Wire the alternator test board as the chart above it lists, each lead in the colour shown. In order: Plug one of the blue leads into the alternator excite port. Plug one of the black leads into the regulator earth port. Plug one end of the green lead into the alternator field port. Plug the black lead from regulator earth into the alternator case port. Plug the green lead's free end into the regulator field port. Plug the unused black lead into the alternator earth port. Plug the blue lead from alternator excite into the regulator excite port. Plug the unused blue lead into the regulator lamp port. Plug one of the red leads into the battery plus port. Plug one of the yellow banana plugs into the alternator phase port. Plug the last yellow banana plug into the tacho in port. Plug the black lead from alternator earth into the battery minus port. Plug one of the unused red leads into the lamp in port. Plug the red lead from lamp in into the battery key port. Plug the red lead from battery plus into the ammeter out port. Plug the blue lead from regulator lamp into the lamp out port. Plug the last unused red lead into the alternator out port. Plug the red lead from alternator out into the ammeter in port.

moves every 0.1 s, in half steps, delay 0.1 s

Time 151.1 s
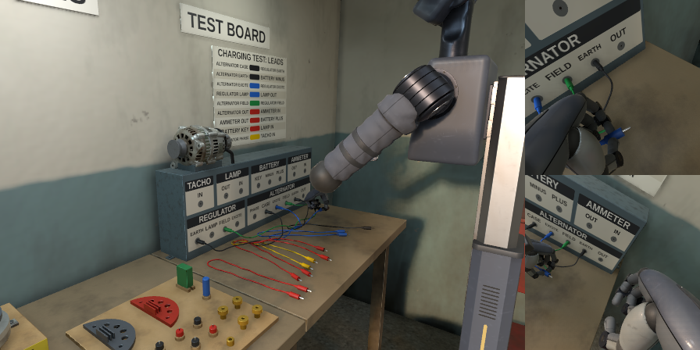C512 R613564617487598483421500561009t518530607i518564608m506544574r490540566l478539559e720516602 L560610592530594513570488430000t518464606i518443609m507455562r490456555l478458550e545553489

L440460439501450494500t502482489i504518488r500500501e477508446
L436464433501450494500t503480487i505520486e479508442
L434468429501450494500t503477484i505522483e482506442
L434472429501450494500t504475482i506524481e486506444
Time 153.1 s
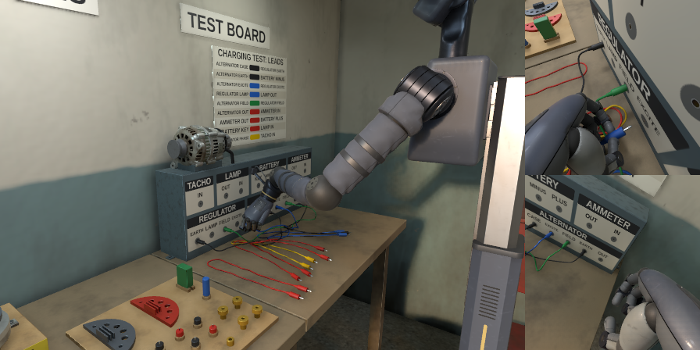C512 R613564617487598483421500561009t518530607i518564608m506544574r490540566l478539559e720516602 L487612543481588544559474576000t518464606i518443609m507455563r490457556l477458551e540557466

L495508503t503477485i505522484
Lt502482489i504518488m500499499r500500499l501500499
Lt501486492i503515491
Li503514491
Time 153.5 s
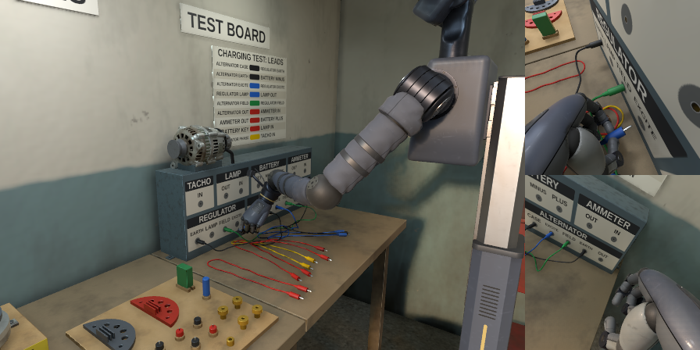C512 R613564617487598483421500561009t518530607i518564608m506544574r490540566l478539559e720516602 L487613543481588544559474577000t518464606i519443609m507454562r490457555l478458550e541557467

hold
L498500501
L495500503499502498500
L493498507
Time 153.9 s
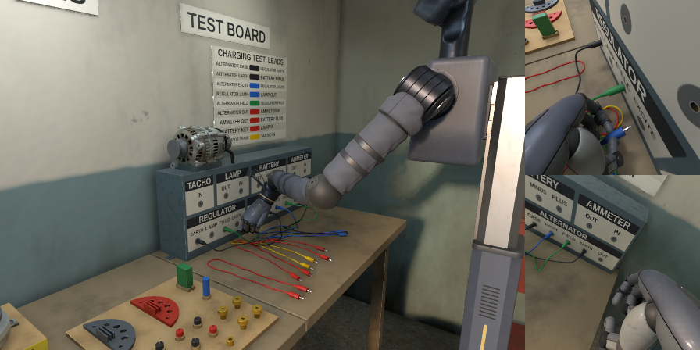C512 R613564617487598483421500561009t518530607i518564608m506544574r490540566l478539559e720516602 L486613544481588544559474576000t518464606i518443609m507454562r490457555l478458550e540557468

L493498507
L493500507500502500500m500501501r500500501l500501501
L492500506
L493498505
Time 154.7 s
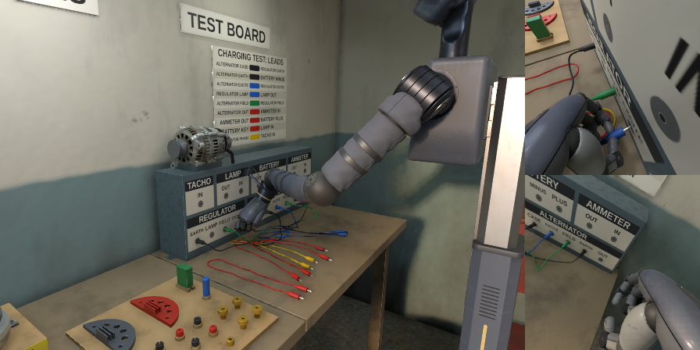C512 R613564617487598483421500561009t518530607i518564608m506544574r490540566l478539559e720516602 L483612546480587545560474576000t517464606i518443609m507455563r490457556l478459551e540556470

L491490501503500505500i503515490
L490490507505498507500t503482489i504518488
L486490512505498507500t503479487i504520486
L483490517503498505500t504477484i505522483
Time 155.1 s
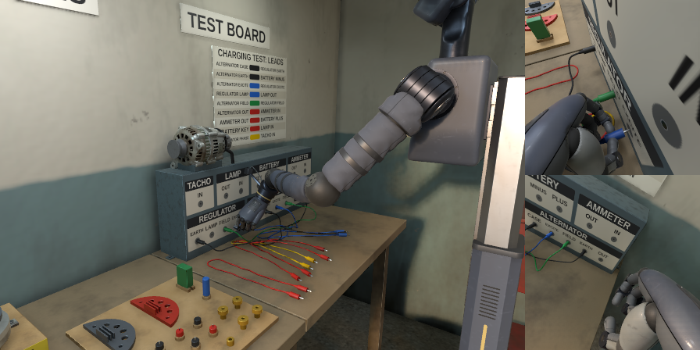C512 R613563616487598483420500561009t518530607i518564608m506544574r490540566l478539559e720516602 L482611546477586546560475576000t517464606i518443609m507455563r490457556l478459551e540556470

L481492515502500503500t505475482i506525480
L481492515t506473480i507527478
L481492515
hold
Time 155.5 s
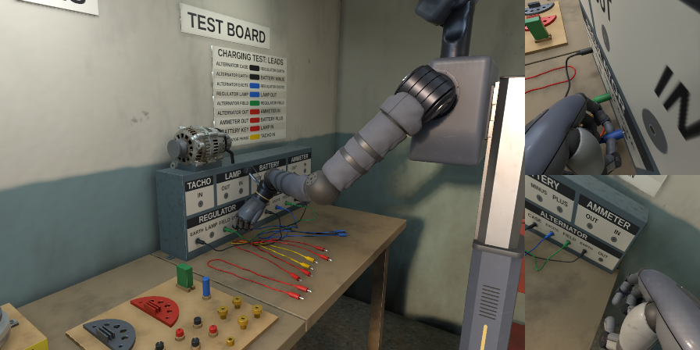C512 R614563616487598483420499561009t518530607i518564608m506544574r490540566l478539559e720516602 L480611548476585547560475576000t515463606i518442609m507455563r490457556l478459551e540555472

L488494511i507527477
hold
hold
L495494506t503485491i503516490
L501494502t500501500i500501500
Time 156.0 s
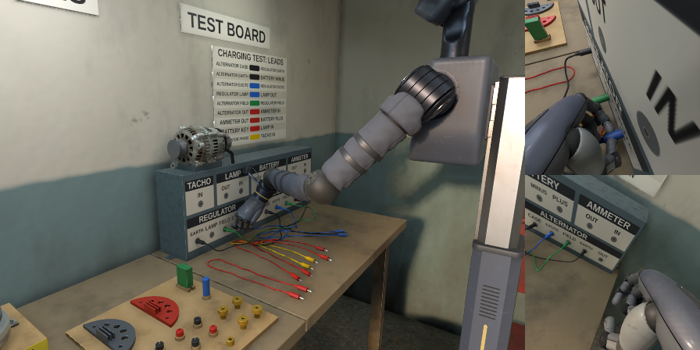C512 R614563616487598483421499561009t518530607i518564608m506544574r490540566l478539559e720516602 L480611548476585547559475576000t515463606i518442609m507455563r490457556l478459551e540555472

L504494499t500502500i500499500e495498489
L504496499t500503500i499497500
L506496498t500504500i500497499
L508492494t500505500i499494498m500501503r500501502l500500501
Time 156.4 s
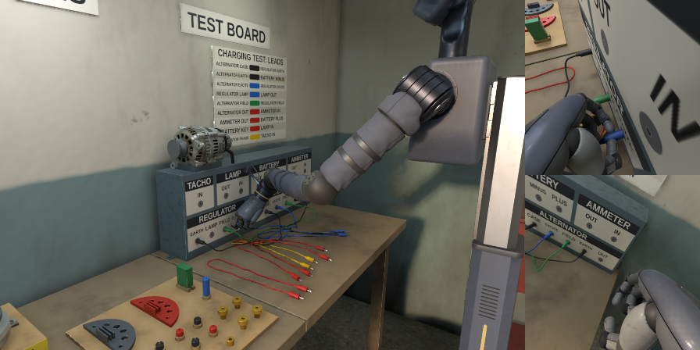C512 R613564617487598483421500561009t518530607i518564608m506544574r490540566l478539559e720516602 L481610547476585547560475576003t515466606i518439610m507455563r490457556l478459551e539555470

L512486489t501503500m500501507r500502505l501503503
L517482486500502500500t502502500i500498499m500502507r500501504l501502505
L526478484500510500500i500501500m500500506r500503504l501501503
L536474485497522500500m500500505r500502504l501500502
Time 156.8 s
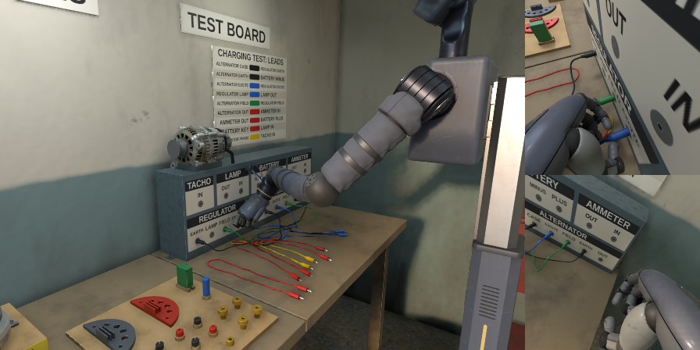C512 R613564617487598483421500561009t518530607i518564608m506544574r490540566l478539559e720516602 L484607545476585548561475575009t517470606i517435608m507457570r490458560l478461555e539556465

L550474487494534502500i500501500l501500502
L559476490492544503500r500500502
L564480494492554503500r500500502l500500502e489488439
L567482498492562503500l500500502e485482440
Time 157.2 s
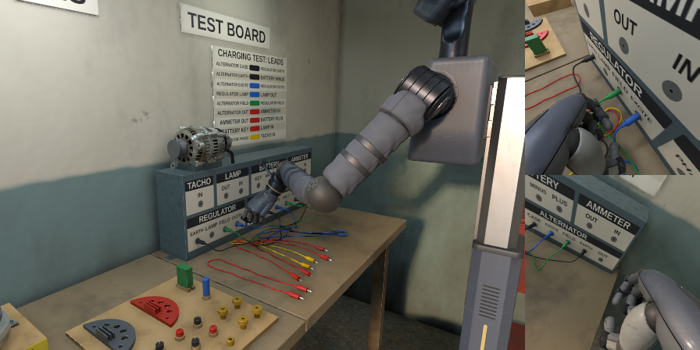C512 R613564617487598483421500561009t518530607i518564608m506544574r490540566l478539559e720516602 L495602543488587549580479557009t517470606i518436608m507457574r490460564l479461557e538556453

L569488501492564506500r500499502e487480446
L571492504492564506500l500500502
L571494507495564506500
L569496508496564508500
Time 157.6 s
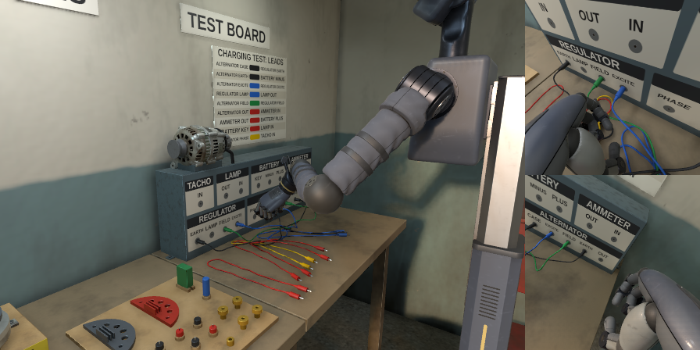C512 R613564617487598483421500561009t518530607i518564608m506544574r490540566l478539559e720515602 L511599543507589544598485515009t517470606i518436608m507457574r490460566l478461559e536552443

L569498508496564508500
L568500511496564508500e485478479
L568502511499564508500e483478485
L570506512500562510500e486480490
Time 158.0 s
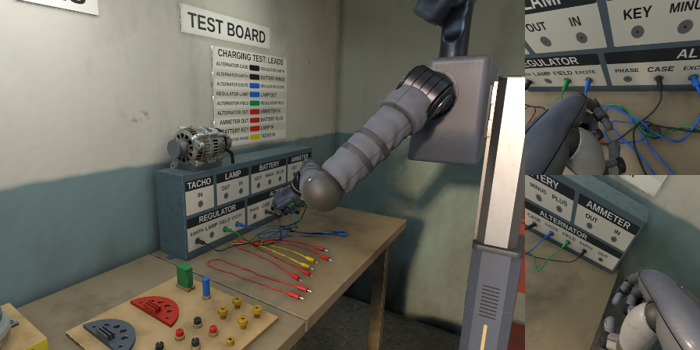C512 R613564617487598483421500561009t518530607i518564608m506544574r490540566l478539559e720516602 L527599545520592534594491468009t517470606i518436608m507457574r490460567l478461560e533548439

L570508512501562509500
L570508512501564509500
L568510514501564509500
L569512515503562508500
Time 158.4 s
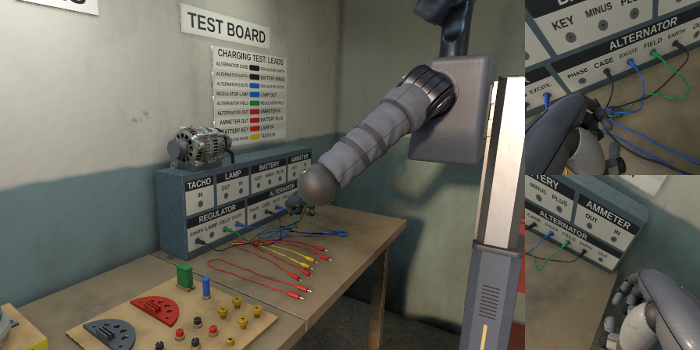C512 R613564617487598483421500561009t518530607i518564608m506544574r490540566l478539559e720515602 L542601547527593523570497429009t517470606i518436608m507457574r490460567l478461560e530544439

L569516515506562508500
L568518514506562508500
L566522515507562507500e473474545
L564524514506562505500e470466558
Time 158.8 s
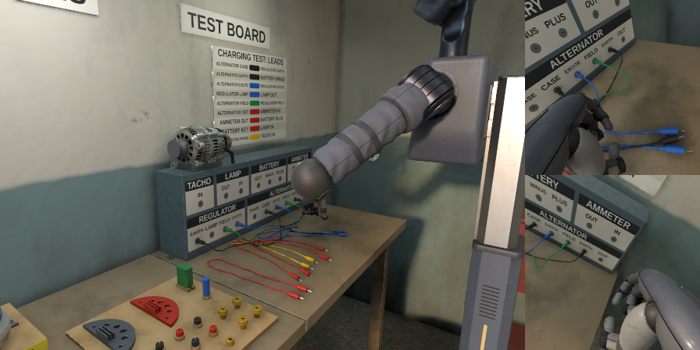C512 R613564617487598483421500561009t518530607i518564608m506544574r490540566l478539559e720515602 L557605550530595513531504405009t517470606i518436608m507457574r490460567l478461560e526541446

L554528511506558505500e472466561
L545528508507550503500e477466565
L533526506506536501500e483470556
L524520503504524502500e489474547
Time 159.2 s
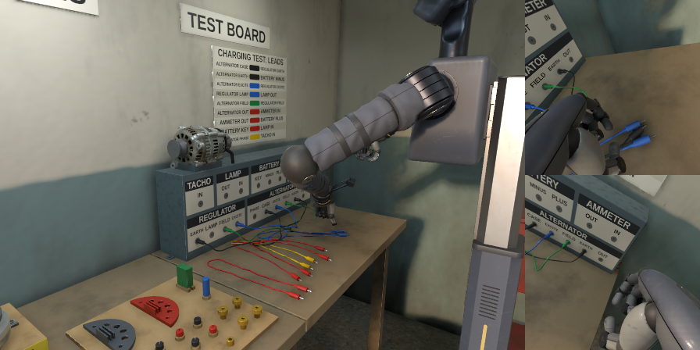C512 R613564617487598483421500561009t518530607i518564608m506544574r490540566l478539559e720516602 L568611552531595506492509401009t517470606i518436608m507457574r490460567l478461560e521534459

L514516500501514502500e495486531
L507510500
hold
hold
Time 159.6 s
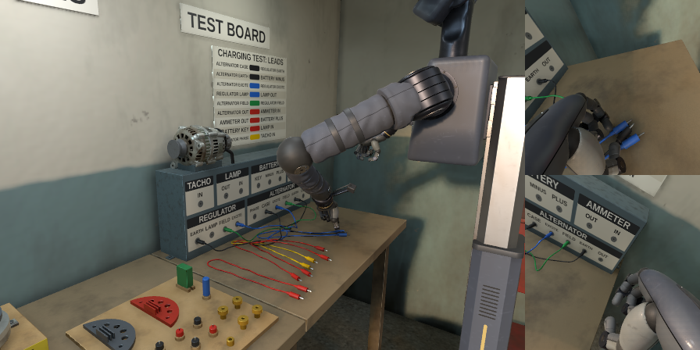C512 R613564617487598483421500561009t518530607i518564608m506544574r490540566l478539559e720516602 L571614552530595504483510402009t517470606i518436608m507457574r490460567l478461560e521533463

hold
L506504498502502499500
L512508496
L517512496
L521516495
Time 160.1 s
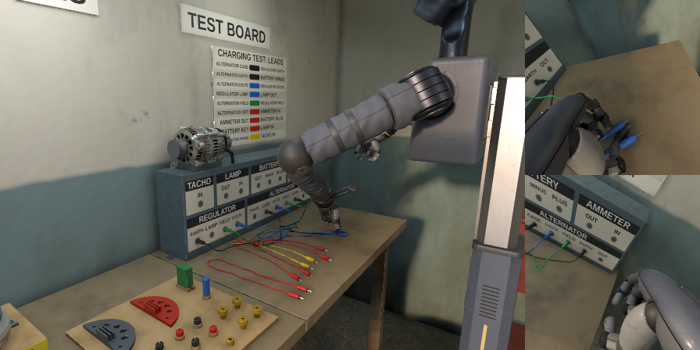C512 R613564617487598483421500561009t518530607i518564608m506544574r490540566l478539559e720516602 L573615551531595505482510402009t517470606i518436608m507457574r490460567l478461560e522535463

L525522494500502500500
L530528494
L527528496501502502500
L518526497
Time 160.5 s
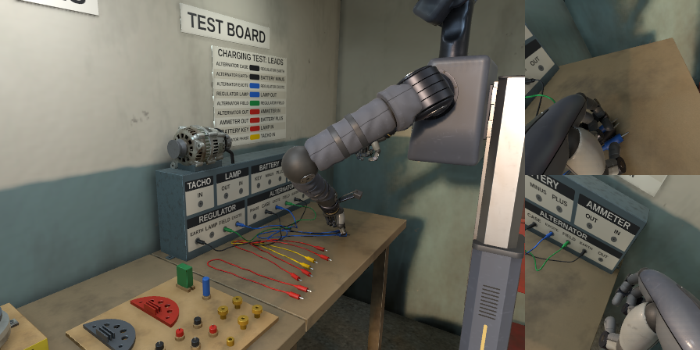C512 R613564617487598483421500561009t518530607i518564608m506544574r490540566l478539559e720516602 L578620550531595504481510402009t517470606i518436608m507457574r490460567l478461560e526541462

L509520499
L503512500
L495506503
L488504504
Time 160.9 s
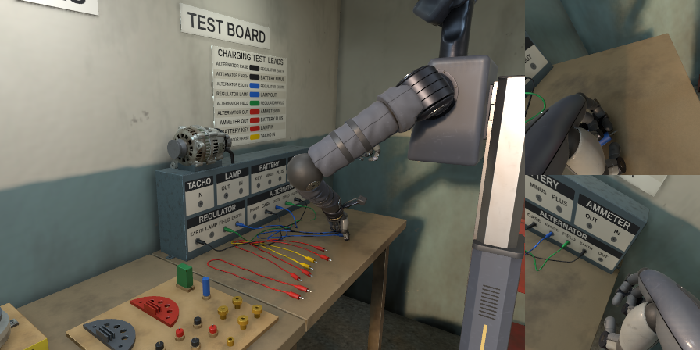C512 R613564617487598483421500561009t518530607i518564608m506544574r490540566l478539559e720516602 L580623550530595505481511402009t518470606i518436608m507457574r490460567l478461560e527543463

L482504505
L476504507
L476504504t499500501
L478504503
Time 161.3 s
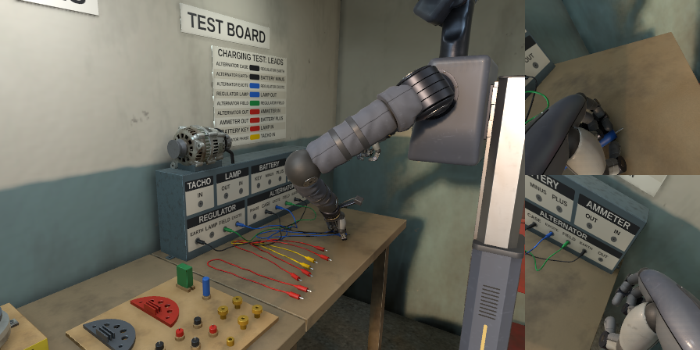C512 R613564617487598483421500561009t518530607i518564608m506544574r490540566l478539559e720516602 L576624552530595505481511403008t518470606i518436608m507457574r490460567l478461560e525539466

L487504502i500500499
hold
Lt498501501
Lt498497501i500504501
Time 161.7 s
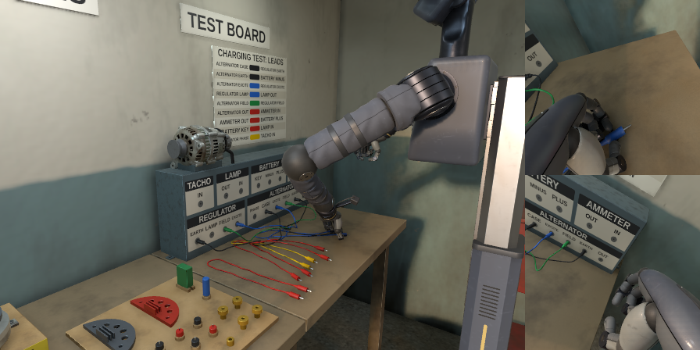C512 R613564617487598483421500561009t518530607i518564608m506544574r490540566l478539559e720516602 L575624552530595505481511402007t518469606i518436607m507457574r490460567l478461560e524538467

Lt499496501
Lt499496500i500505500
Li501505499
Lt499503500i500501499
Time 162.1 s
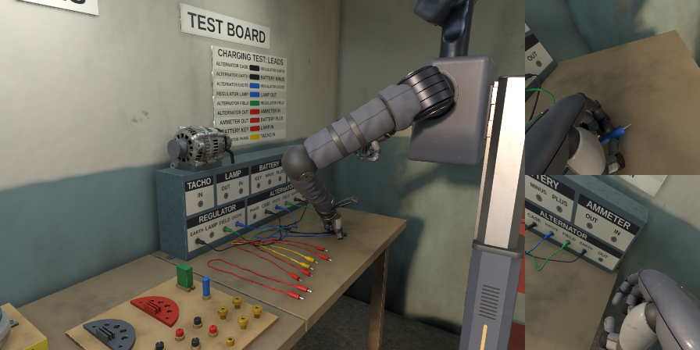C512 R613564617487598483421500561009t518530607i518564608m506544574r490540566l478539559e720516602 L574624552530595505481511402002t518465606i518440608m507457574r490460567l478461560e524538467

Lt501493495i502510494m500500499r500500498l501500498
Lt502482489i504518488m500500497r500500497
Lt503475484i505523484r500500497l501500497
Li505522484m500500497r500500497
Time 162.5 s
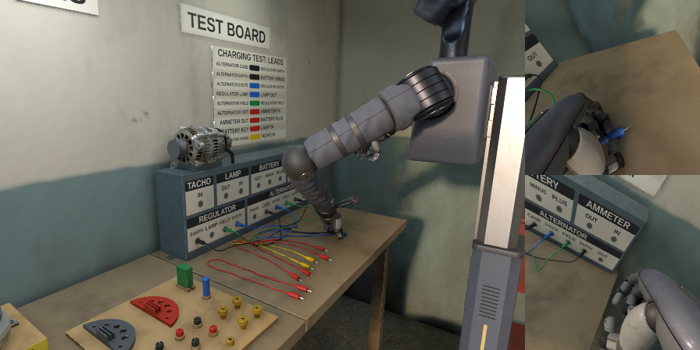C512 R613564617487598483421500561009t518530607i518564608m506544574r490540566l478539559e720516602 L574624552530595505481511403000t518464605i519443607m507457572r490460564l479461558e524538467

Lt504475484i506524483m500500497r500500497l501500497
Lt504476483m500500497r500500497
L499502498499500498500i506524482m500500497r500500497l500500498
Lm500500497r500500497l500500498
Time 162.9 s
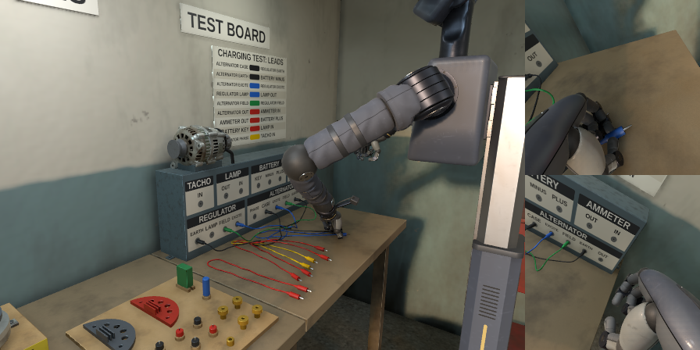C512 R613564617487598483421500561009t518530607i518564608m506544574r490540566l478539559e720516602 L574624552530595505481511403000t518463605i518443608m507457568r490460561l479461555e524537467

hold
Lm500500497r500499498l500499498
L499496498
L499488498
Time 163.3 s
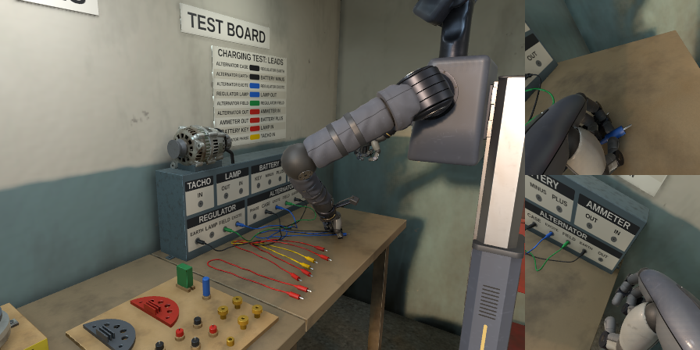C512 R613564617487598483421500561009t518530607i518564608m506544574r490540566l478539559e720516602 L574624552531595504481511403000t518463605i518443608m507456564r490459558l479460552e524537467

L500480500t503477484i506523483m500499499r499499498l500499499
L500476500t502481487i504520486m500499498
L500472500t502485490i504516489r500499498l500499498
L500472500t501489493i503512492m500499498r500499498
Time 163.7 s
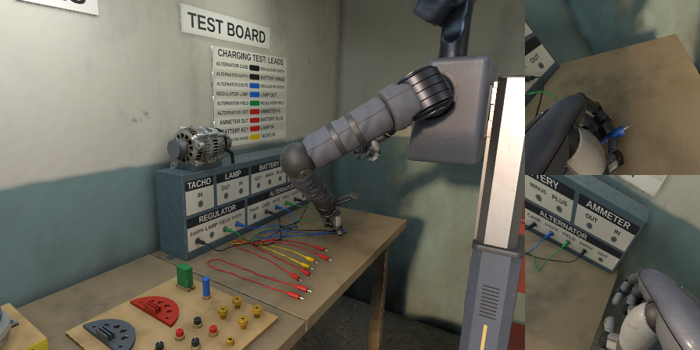C512 R613564617487598483421500561009t518530607i518564608m506544574r490540566l478539559e720516602 L574620552531595504481511402000t518463606i519443608m507456562r490458556l478459551e523535465

L500484500t501489494i502512493m500499500l500499499
L500494500r500498500l500499500
hold
hold
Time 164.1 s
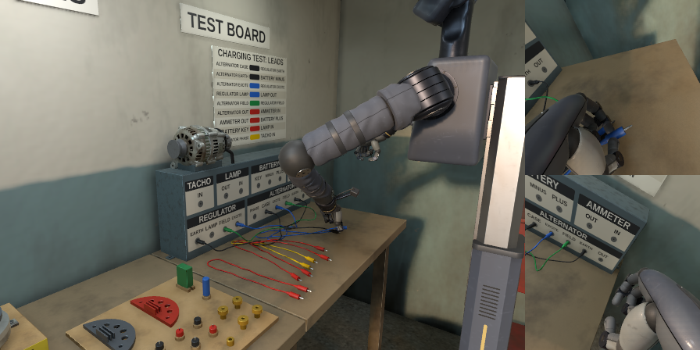C512 R613564617487598483421500561009t518530607i518564608m506544574r490540566l478539559e720516602 L574617552531595504481511402000t518464606i518443608m507455562r490457555l478458550e522535465

hold
hold
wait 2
Re498518494
Re498532490
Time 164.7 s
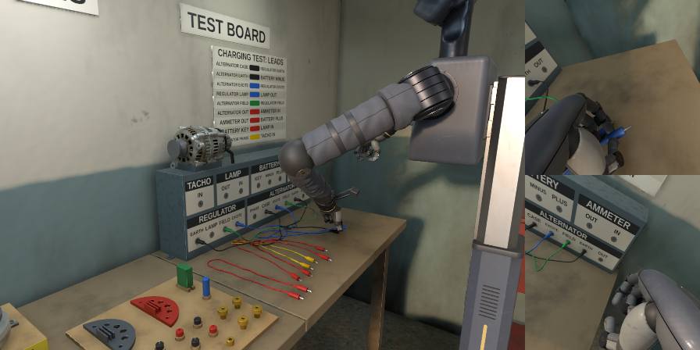C512 R613564617487598483421500561009t518530607i518564608m506544574r490540566l478539559e720517601 L574617552531595504481511402001t518464606i518443608m507455562r490456555l478458550e522535465

R499500498e495534489
R497502495500498500500e495518496 L496496498500496500500
R492504489500494500500e493502505 L492492496498490501500
R484510477500488500500 L483484490497480500500
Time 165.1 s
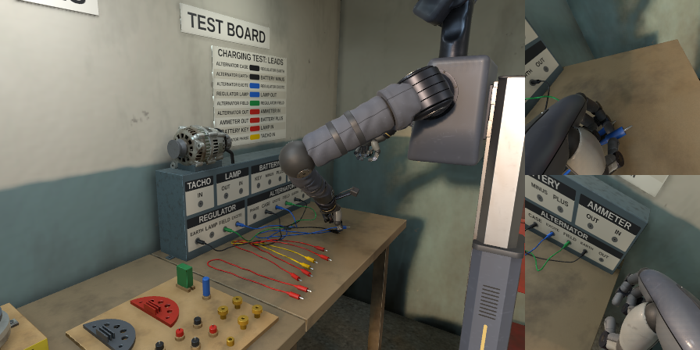C512 R612564616487598483419500559009t518530607i518564608m506544574r490540566l478539559e719521600 L573616552531595505484510402001t518464606i519443608m507455562r490456555l478458550e523536462

R475514468498480501500 L471478486496468498500
R466518458498474501500 L456474479493458497500
R460520450498472501500e464478540 L447474473493450497500
R457522445498472501500e460528523 L439476469493448497500
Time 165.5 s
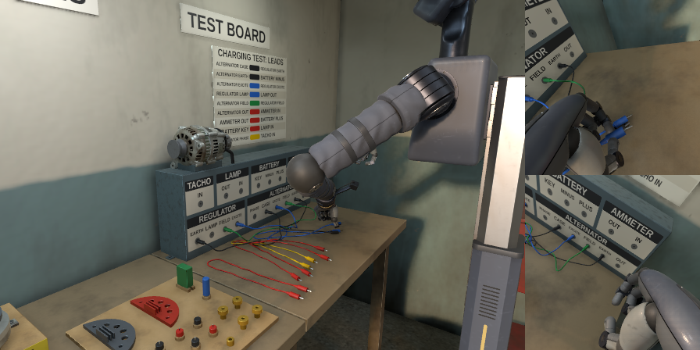C512 R606568607490597480410500544009t518530607i518564608m506544574r490540566l478539559e713516607 L565610548530595510513506401001t518464606i519443608m507455562r490456555l478458550e527543447

R453524443498472501500e454570508 L436480467495450496500t502486491i503514491m500500501r500501500l501500501
R449526438497470502500e446586499 L432480465495450496500t503483489i504516489
R445528431497466502500e435590494 L427482461494444495500
R440530425497464502500 L420486458494440492500t502483490
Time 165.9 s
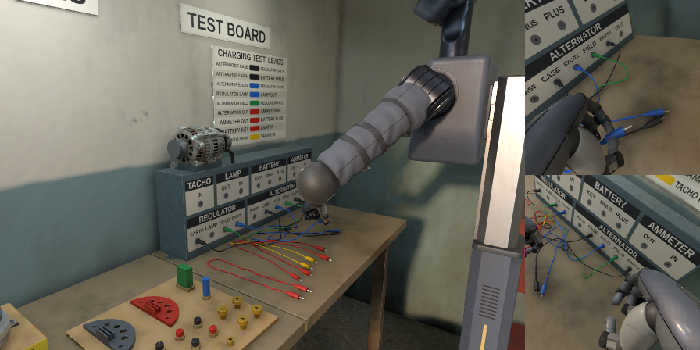C512 R595574594494597476403500523009t518530607i518564608m506544574r490540566l478539559e702533608 L550606540528595517550501414000t519464605i518443608m507455563r490457556l478458551e531544433

R439530423498464501500 L417490458495440493500t502481488i504518487
R439530423497464500500 L417492458495440493500t503478486i505521485e510494466
R440532425497466500500 L417494458497440492500t503476483i505523483
R440532425497466500500 L415496459499440491500
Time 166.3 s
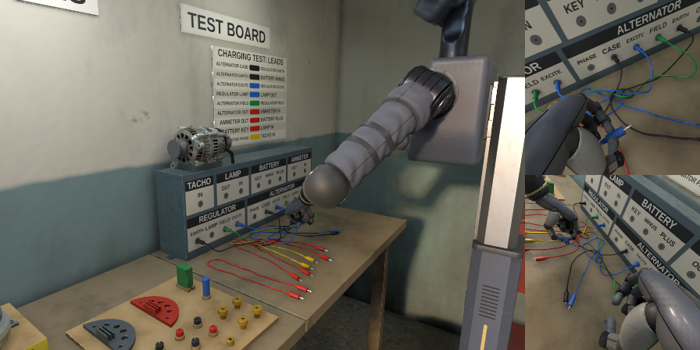C512 R583580577501597474400500496009t518530607i518564608m506544574r490540566l478539559e684548605 L532604532524594526583495444000t519464605i519443608m507454563r490457556l478458551e534543425

R440532425496464501500 L417498461499440491500t502480487i504519486m500500499r499499499l500500499
R440532425497464502500 L417500461499440491500t502484490i503516489m500500498
R443534425498466501500 L415502462500438490500t501487493i502513492e502500499
R443536425497466500500 L414504465501438492500t501489494i502511493
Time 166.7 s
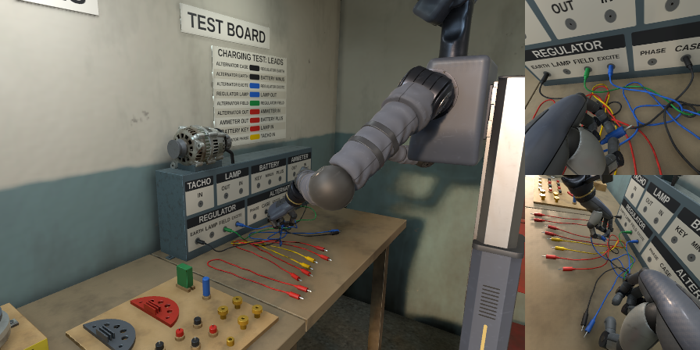C512 R570588561508596473405500470009t518530607i518564608m506544574r490540566l478539559e665557601 L513604523517592535598488486000t518464606i520443608m507454561r490456555l478458550e536543423

R443536425497466500500 L414506467501440492500m500500501
R444538427497466500500 L415510469501440492500t502487492i500513491r500500501l500500501
R446540426497464500500 L416510473504438492500t502488493i499512492
R446542426497464500500 L414514477505438494500t502487492i500513491
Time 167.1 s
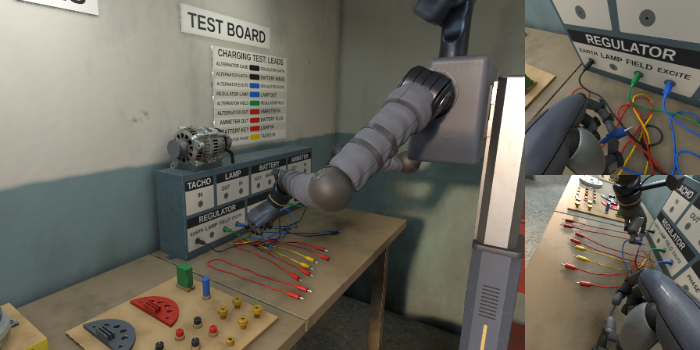C512 R558596544516595474416500446009t518530607i518564608m506544574r490540566l478539559e645560593 L494606517505590542593481530001t518464606i522443608m507454562r490457556l478458551e536546427

R449544426497466500500 L413518483505440494500e494518548
R453546433499468498500e419496457 L418520491505444497500t503487492e491516557
R462546441500472500500e427492458 L427520500505448497500t503484491i502515490
R470542453498476501500 L439520506503458498500t503481488i503517488
